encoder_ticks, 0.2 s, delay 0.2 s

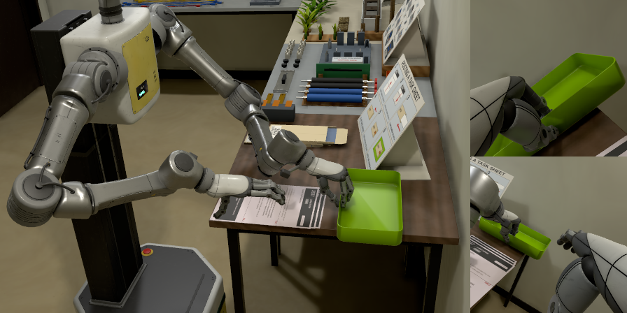R joints 1 75 -36 134 4 -38 79, 510 -305 135, 27 25 -93, 95 10 30, 104, tips 6 -39 115, 25 142 112, 6 143 112, -12 143 108. L joints 48 5 -65 69 -7 -67 79, 724 -102 37, 29 -1 -96, -96 4 -29, 0, tips 17 -43 134, 25 -56 135, 6 -56 135, -12 -56 131. Torso joints 712. Base. Camera 835 -1506 1000, -25 83 -49, 97 24 -7
2058,2896,1642,3569,2096,1613,2942,104,6,-39,115,25,142,112,6,143,112,-12,143,108,2599,2106,1313,2837,1965,1290,2944,0,17,-43,134,25,-56,135,6,-56,135,-12,-56,131,712,0,0,2048

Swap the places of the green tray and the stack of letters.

2057,2896,1642,3569,2095,1613,2942,104,6,-39,115,25,142,112,6,143,112,-11,143,109,2593,2103,1309,2825,1953,1301,2954,0,15,-59,128,22,-42,129,6,-53,134,-11,-53,130,712,0,0,2048
